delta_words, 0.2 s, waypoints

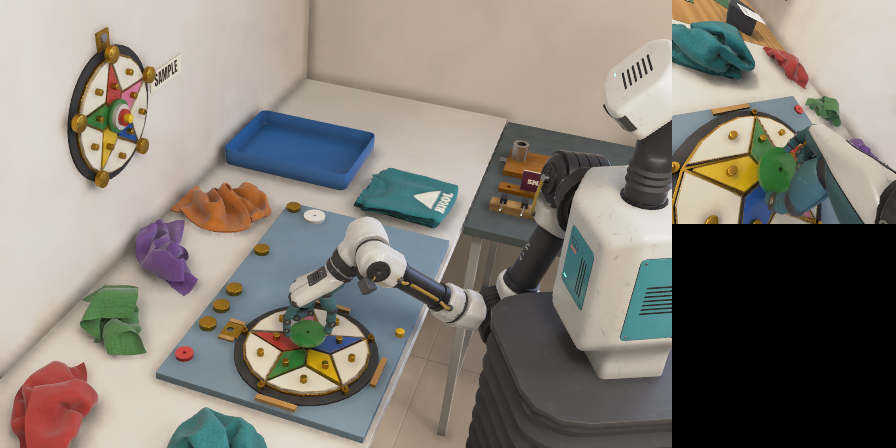R 4 1059 1214, 0 100 0, -99 0 -17, 41, tips 16 10 125, 15 87 126, 6 45 62, -10 43 56, -22 42 51. Base. Camera 1938, 3 55 83, 100 -5 0

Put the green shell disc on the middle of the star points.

R down 2 close 15t500508500i500491500m500500500r500500500l501499501 B500500500
